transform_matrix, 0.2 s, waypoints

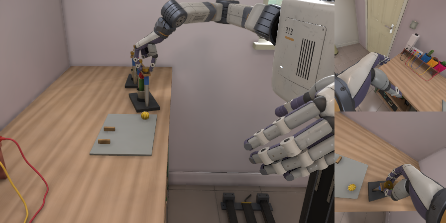R 446 -439 171, 0 0 -100, 84 -55 0, 23, tips 16 28 124, 24 66 125, 6 67 125, -10 41 58, -21 41 53. L 431 368 325, 53 -58 -62, -73 -68 1, 96, tips 15 12 123, 21 -106 124, 4 -106 125, -13 -107 122, -28 -104 102. Base. Camera 650 683 513, -22 -88 -42, -97 25 0
right matrix: 0.547 0.837 -0.004 0.446 0.837 -0.547 0.002 -0.439 0.000 -0.005 -1.000 0.171; gripper: 0.023; thumb: 0.016 0.028 0.124; index: 0.024 0.066 0.125; middle: 0.006 0.067 0.125; ring: -0.010 0.041 0.058; little: -0.021 0.041 0.053
left matrix: 0.427 -0.733 0.530 0.431 -0.448 -0.681 -0.580 0.368 0.785 0.010 -0.619 0.325; gripper: 0.096; thumb: 0.015 0.012 0.123; index: 0.021 -0.106 0.124; middle: 0.004 -0.106 0.125; ring: -0.013 -0.107 0.122; little: -0.028 -0.104 0.102
base: 0.000 0.000 0.000

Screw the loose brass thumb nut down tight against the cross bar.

right matrix: 0.876 0.482 -0.002 0.447 0.482 -0.876 0.005 -0.440 0.000 -0.006 -1.000 0.171; gripper: 0.009; thumb: 0.016 0.033 0.123; index: 0.023 0.062 0.124; middle: 0.006 0.064 0.124; ring: -0.010 0.042 0.057
left matrix: 0.427 -0.733 0.530 0.431 -0.448 -0.680 -0.580 0.367 0.785 0.010 -0.619 0.325
